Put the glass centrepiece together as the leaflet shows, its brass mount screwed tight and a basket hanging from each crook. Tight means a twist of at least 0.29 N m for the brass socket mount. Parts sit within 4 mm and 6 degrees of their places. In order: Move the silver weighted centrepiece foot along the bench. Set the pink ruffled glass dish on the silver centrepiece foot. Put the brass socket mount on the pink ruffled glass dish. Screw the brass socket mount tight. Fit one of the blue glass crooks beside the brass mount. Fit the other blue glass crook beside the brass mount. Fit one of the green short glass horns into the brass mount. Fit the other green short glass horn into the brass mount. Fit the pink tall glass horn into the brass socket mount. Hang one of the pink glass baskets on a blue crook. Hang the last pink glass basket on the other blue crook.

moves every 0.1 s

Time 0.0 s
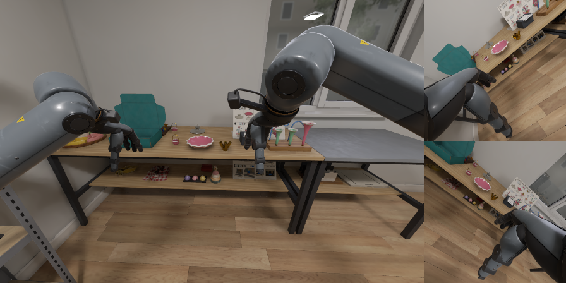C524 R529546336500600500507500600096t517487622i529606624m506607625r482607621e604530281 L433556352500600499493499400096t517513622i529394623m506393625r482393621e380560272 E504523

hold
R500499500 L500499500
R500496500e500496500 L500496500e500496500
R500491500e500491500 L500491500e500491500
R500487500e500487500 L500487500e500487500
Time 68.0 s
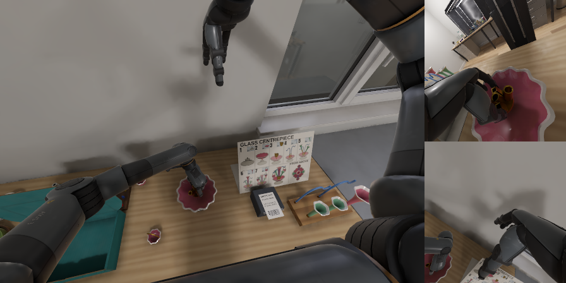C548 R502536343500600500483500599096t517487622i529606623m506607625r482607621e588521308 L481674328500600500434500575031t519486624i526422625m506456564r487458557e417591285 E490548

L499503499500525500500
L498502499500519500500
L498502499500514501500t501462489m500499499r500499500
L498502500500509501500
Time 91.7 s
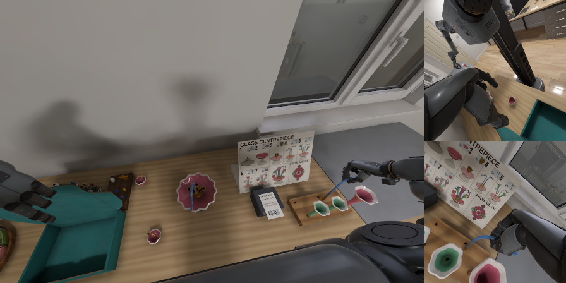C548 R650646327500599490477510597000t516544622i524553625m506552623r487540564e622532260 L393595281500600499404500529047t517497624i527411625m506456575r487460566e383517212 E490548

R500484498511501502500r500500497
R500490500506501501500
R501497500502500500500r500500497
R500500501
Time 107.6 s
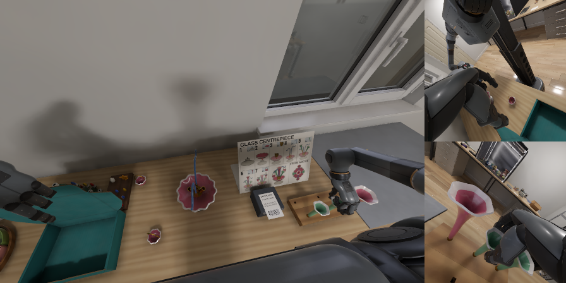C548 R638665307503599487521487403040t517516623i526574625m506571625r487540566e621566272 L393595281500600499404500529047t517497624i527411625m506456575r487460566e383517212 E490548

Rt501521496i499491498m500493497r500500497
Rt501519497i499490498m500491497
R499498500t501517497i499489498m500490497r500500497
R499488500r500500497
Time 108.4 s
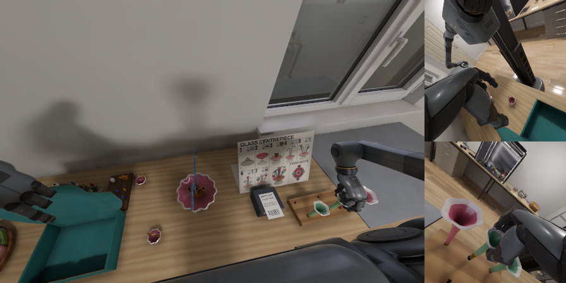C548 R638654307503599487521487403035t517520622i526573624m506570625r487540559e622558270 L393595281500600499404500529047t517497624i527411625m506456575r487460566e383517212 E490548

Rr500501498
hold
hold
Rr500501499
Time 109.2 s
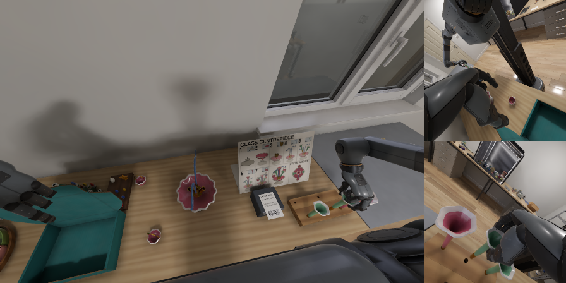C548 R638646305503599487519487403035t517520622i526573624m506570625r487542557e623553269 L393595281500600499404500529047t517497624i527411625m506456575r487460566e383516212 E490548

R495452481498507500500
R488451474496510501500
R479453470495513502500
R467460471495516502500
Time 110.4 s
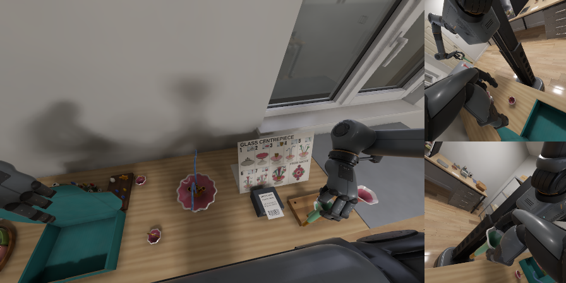C548 R581612287481594473462467414035t517520622i526573624m506570625r487542557e616519261 L393595281500600499404500529047t517497624i527411625m506456575r487460566e383517212 E490548

R438496510497514505500
R438498513497514505500
R439499515497514505500t502516498m500489496r500501499
R440500518498515505500
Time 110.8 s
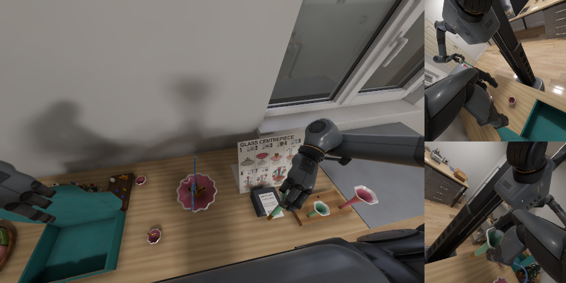C548 R554611293470592474447461425035t517520623i526573624m506570625r486543557e621533265 L393595281500600499404500529047t517497624i527411625m506456575r487460566e383517212 E490548

R441501521498515505500e505548516
R441503524498515506500
R443506527498516506500
R447509532498517506500
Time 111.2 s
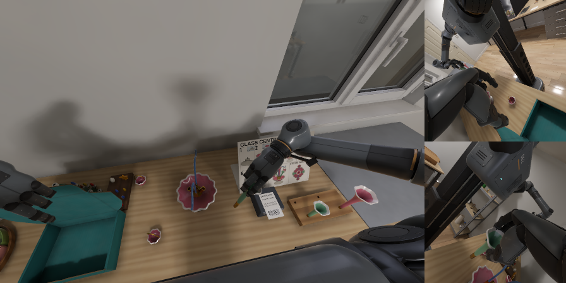C548 R529613304458588479434454440035t517520623i526573624m506570625r486543556e622555273 L393595281500600499404500529047t517497624i527411625m506456575r487460566e383516212 E490548

R452513536499518506500
R461518539500518507500
R470523541500517507500
R481530538500515505500
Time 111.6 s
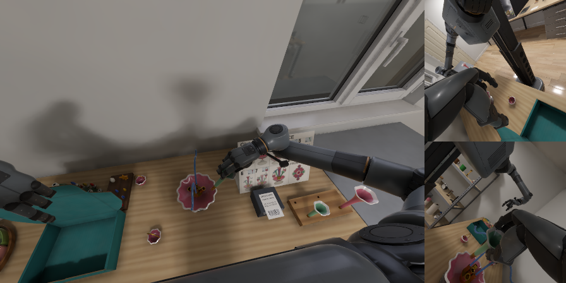C548 R513621321446584490426447458035t517520623i526573624m506570625r486543556e616572280 L393595281500600499404500529047t517497624i527411625m506456575r487460566e383516212 E490548

R488535532500512504500
R491534520501507503500
R490531509501503501500
R489526503
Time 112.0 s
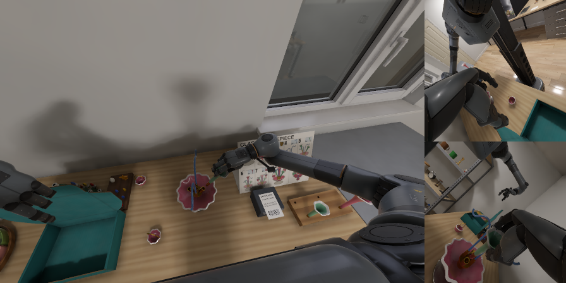C548 R509636329443582494425445465035t517520623i526573624m506570625r486543556e609583282 L393595281500600499404500529047t517497624i527411625m506456575r487460566e383516212 E490548

R490520501
R494511500
hold
hold
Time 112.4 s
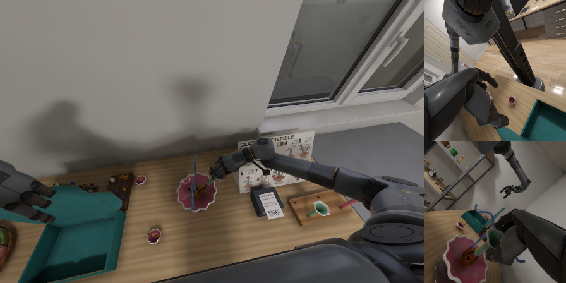C548 R507640329443582495424445465035t517520623i526573624m506570625r486543556e607587283 L393595281500600499404500529047t517497624i527411625m506456575r487460566e383516212 E490548

hold
R500500500
hold
R498503499
R497506498
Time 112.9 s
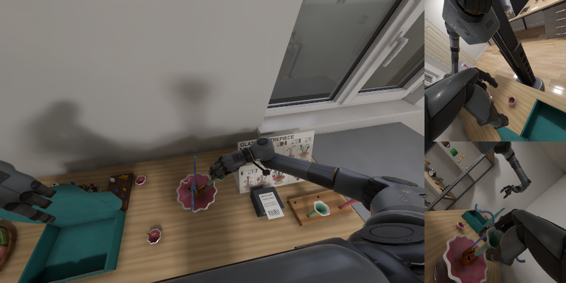C548 R507640329443582495424445465035t517520623i526573624m506570625r486543556e607587283 L393595281500600499404500529047t517497624i527411625m506456575r487460566e383516212 E490548

R498505499
hold
hold
hold
R500500499
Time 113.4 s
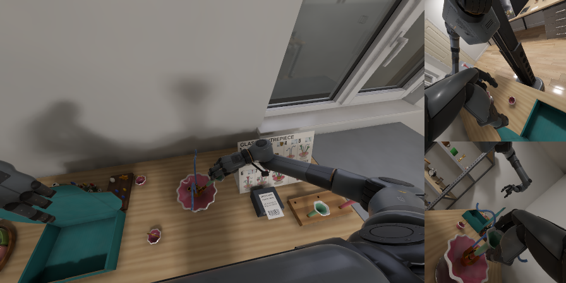C548 R506642328443582495424445465035t517520623i526573624m506570625r486543556e606588284 L393595281500600499404500529047t517497624i527411625m506456575r487460566e383516212 E490548

R499503499
R497505500
R497505500501500501500
R497504500
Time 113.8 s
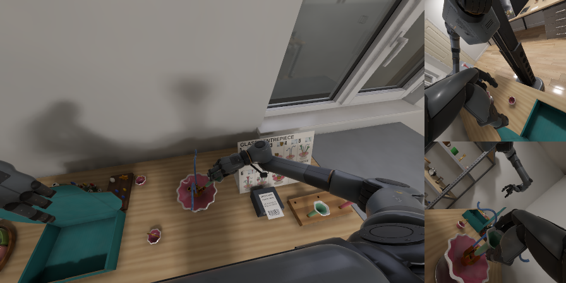C548 R505644328442581496425445464035t517520623i526573624m506570625r486543556e605589284 L393595281500600499404500529047t517497624i527411625m506456575r487460566e383516212 E490548

R498505500
R498505499
R498505499
R497505499
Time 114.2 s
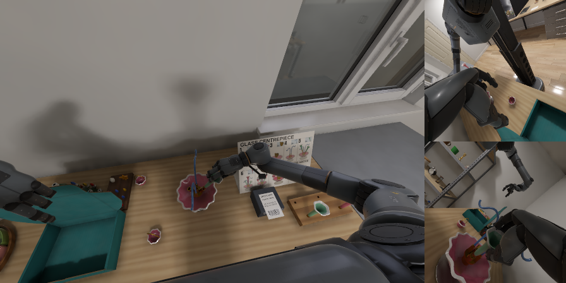C548 R504646328442581496425445464035t517520623i526573624m506570625r486543556e604591284 L393595281500600499404500529047t517497624i527411625m506456575r487460566e383516212 E490548

R497505500
R497505500
R498504500
R498504500
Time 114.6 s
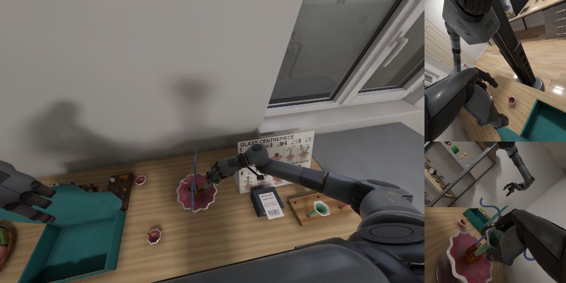C548 R503648328442581496425445464035t517520623i526573624m506570625r486543556e603592284 L393595281500600499404500529047t517497624i527411625m506456575r487460566e383516212 E490548

R497504500
R498503500
R499502500500501500500
R500500500500500500500
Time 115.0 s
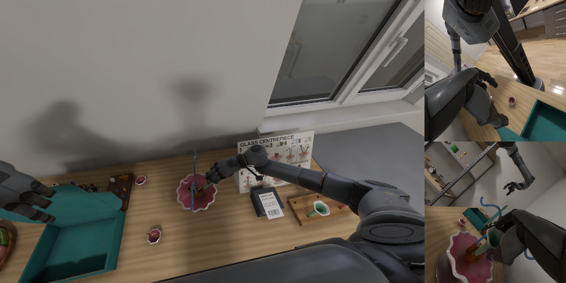C548 R502649328442581496425445465035t517520623i526573624m506570624r486543556e602593284 L393595281500600499404500529047t517497624i527411625m506456575r487460566e383516212 E490548

hold
hold
hold
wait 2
R500500500500501500500t501508499i500495499m500494498
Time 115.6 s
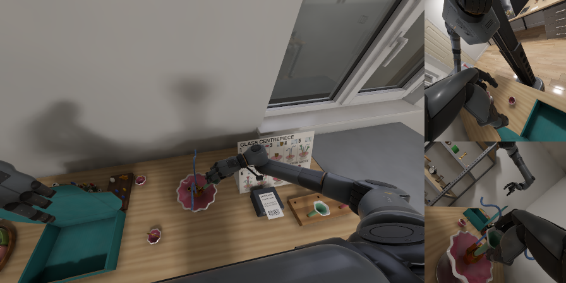C548 R502649328442581496425445464035t517520623i526573624m506570624r486543556e602593284 L393595281500600499404500529047t517497624i527411625m506456575r487460566e383517212 E490548

R501499500t500501500i500499500m500499500
Rt500499500i500501500m500501500
R501498500t500499500i500502500m500502500
Rt500499500i500502500m500502500
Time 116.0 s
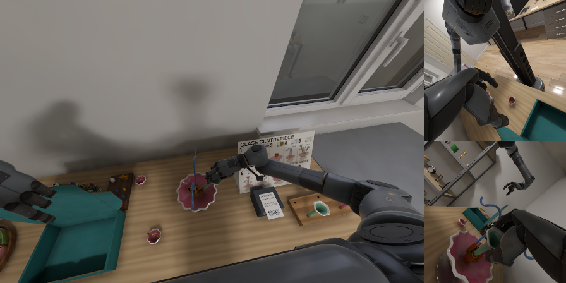C548 R503649328442582496424445465040t517517623i526575624m506572625r486543556e603592284 L393595281500600499404500529047t517497624i527411625m506456575r487460566e383516212 E490548

Rt500498500i500502500m500503500
R500499499t500491500i501509500m500513499r500498504
Rt500483500i502516500m500518499r500497506
Rt500481500i501515500m500517500r500498507
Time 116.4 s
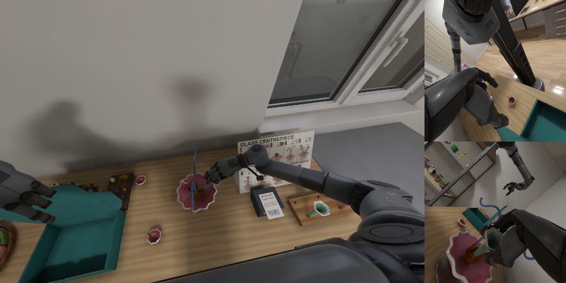C548 R503648328442581496424445465058t517509623i527584624m506584624r487541560e603592284 L393595281500600499404500529047t517497624i527411625m506456575r487460566e383516212 E490548

Rt500489500r500499506
Rt500498500i500503500r500500504
Rr500500503
R501498500
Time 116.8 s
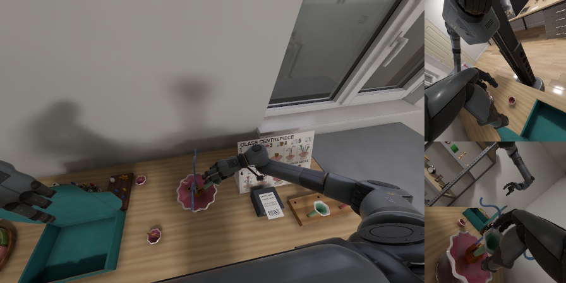C548 R503648328442581496424445465077t517499623i528593624m506593625r487540566e603592284 L393595281500600499404500529047t517497624i527411625m506456575r487460566e383516212 E490548

R504492501500499500500
R508484501
R512478501
R516475500499499499500
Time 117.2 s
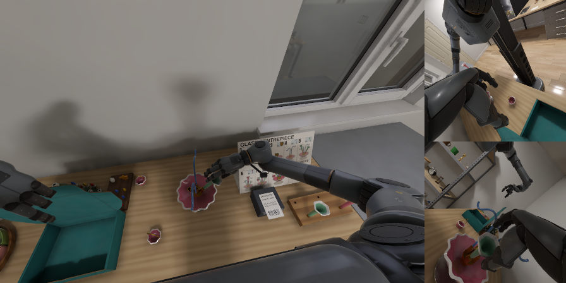C548 R506642328442582496425445464076t517500623i528593624m506593625r487540566e606588283 L393595281500600499404500529047t517497624i527411625m506456575r487460566e383516212 E490548

R524475498499495498500
R534479495500491497500
R546484493501485495500
R555489490501480494500
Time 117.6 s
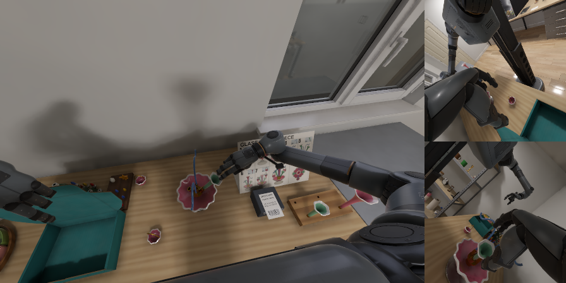C548 R521633326448584489427449454076t517500623i528593624m506593625r487540566e612578283 L393595281500600499404500529047t517497624i527411625m506456575r487460566e383517212 E490548

R560494489501477493500
R561497488502476492500
R561500487503476492500
R561502486503475492500
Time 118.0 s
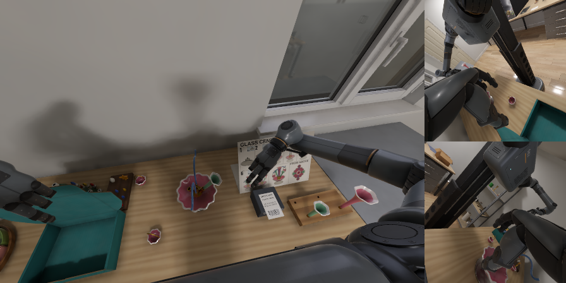C548 R547631320463590477443458430076t517500623i528593624m506593625r487540566e616568282 L393595281500600499404500529047t517497624i527411625m506456575r487460566e383516212 E490548

R560504485504475492500
R560506486505475493500
R561508485506475493500
R561509485506475494500
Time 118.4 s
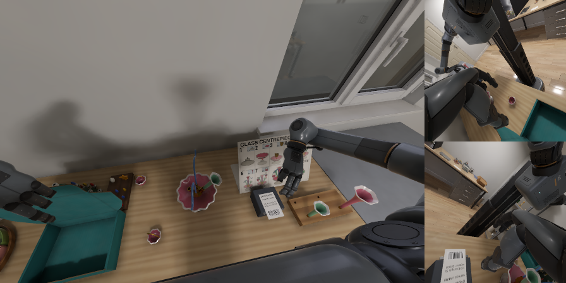C548 R574633314482595474469469410076t517500623i528593624m506593625r487540566e618560280 L393595281500600499404500529047t517497624i527411625m506456575r487460566e383516212 E490548

R560512484506475494500
R559514484507475495500
R559518484508475496500
R557521484508476497500
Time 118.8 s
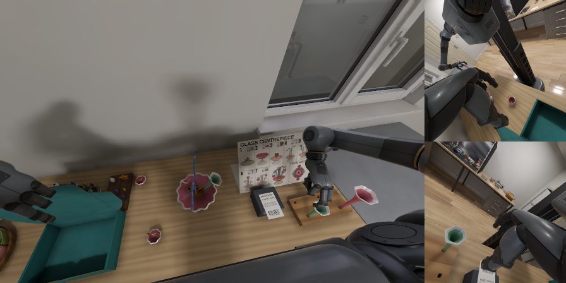C548 R600639307497598481502481402076t517500623i528593624m506593625r487540566e621551274 L393595281500600499404500529047t517497624i527411625m506456575r487460566e383516212 E490548

R547524486506480497500
R535526490505485498500
R520525495503491499500
R508521498
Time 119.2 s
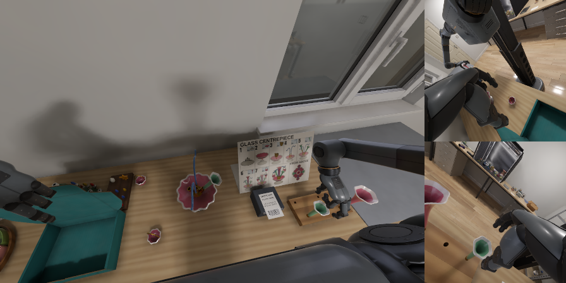C548 R616649304503599488523487404076t517500623i528593624m506593625r487540566e622550271 L393595281500600499404500529047t517497624i527411625m506456575r487460566e383517212 E490548

R501512500
R500504500
hold
hold
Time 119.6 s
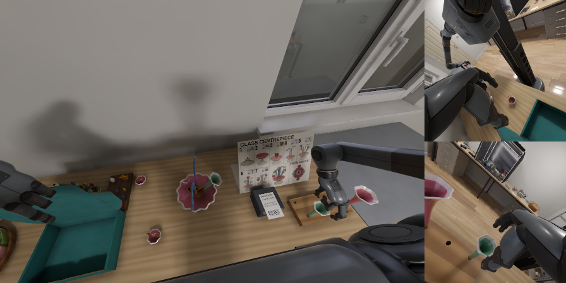C548 R617653303503599488524487404076t517500623i528593624m506593625r487540566e622552272 L393595281500600499404500529047t517497624i527411625m506456575r487460566e383516212 E490548

R498507498500501500500
R498515498500503500500
R499519499
R500518500500501500500
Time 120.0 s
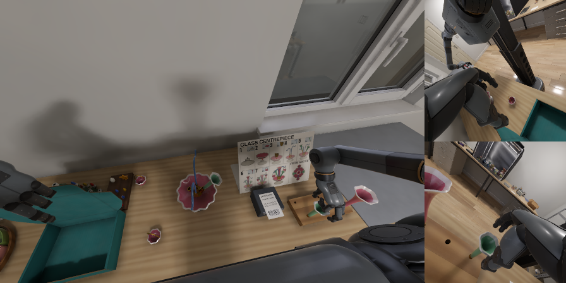C548 R616658303503599488522487403076t517500623i528593624m506593625r487540566e622556273 L393595281500600499404500529047t517497624i527411625m506456575r487460566e383516212 E490548

R500517499
R499515499
R500509499500500500500
R500503500
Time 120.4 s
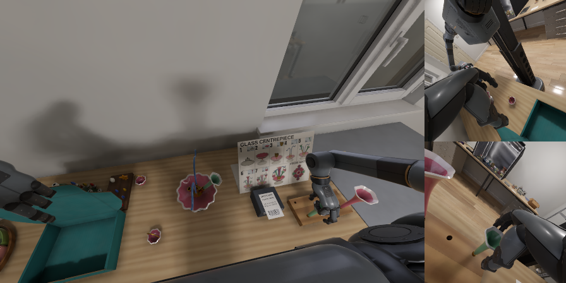C548 R616665302503599487521487403076t517500623i528593624m506593625r487540566e621560274 L393595281500600499404500529047t517497624i527411625m506456575r487460566e383516212 E490548

hold
Rt500505500i500496500m500498499
Rt500507500i499494500m500495500
Ri499494500m500495500
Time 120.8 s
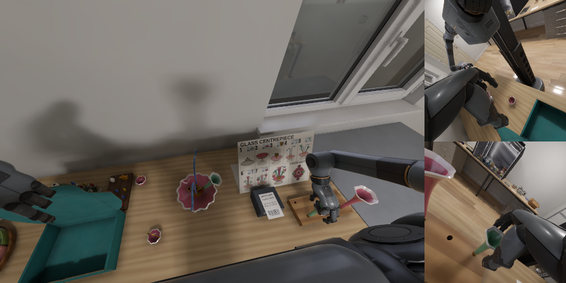C548 R616665302503599487521487403068t517505623i527589624m506590624r487540566e621561274 L393595281500600499404500529047t517497624i527411625m506456575r487460566e383516212 E490548

Rt500506500i499494500m500495500
Rt500506500i499494500m500495500
Rt500506500i499494500m500495500
Rt500505500i499495500m500495500
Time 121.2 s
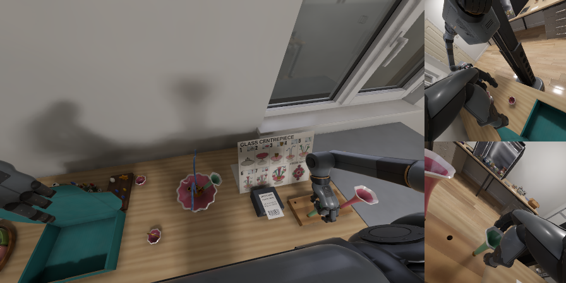C548 R616665302503599487521487403055t517511623i527582624m506584625r487540566e621561274 L393595281500600499404500529047t517497624i527411625m506456575r487460566e383516212 E490548

Rt500505500i500495500m500495500
Ri500495500m500495500
Rt500504500i500495500m500495500
Rt500504500i500495500m500495500
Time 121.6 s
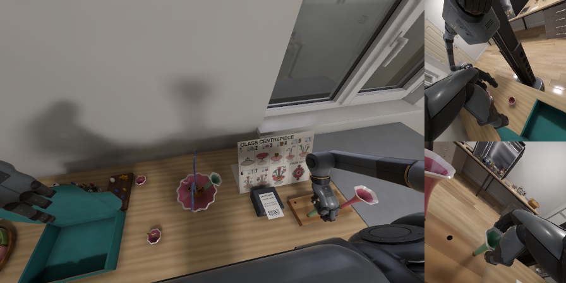C548 R616665302503599487521487403045t517516623i526576625m506578625r487540566e621560274 L393595281500600499404500529047t517497624i527411625m506456575r487460566e383516212 E490548

Ri500495500m500495500
Rt500498500i500501500m500495500
Rt500498500m500495500
Rm500495500
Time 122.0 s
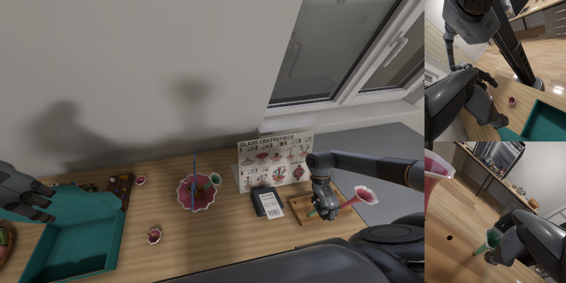C548 R616665302503599487521487403043t517514623i526577625m506572625r487540566e621560274 L393595281500600499404500529047t517497624i527411625m506456575r487460566e383516212 E490548

Rm500495500
Rm500495500
Rt500505500i500498500m500499499
Rt501514498i500494499m500497498r500500498
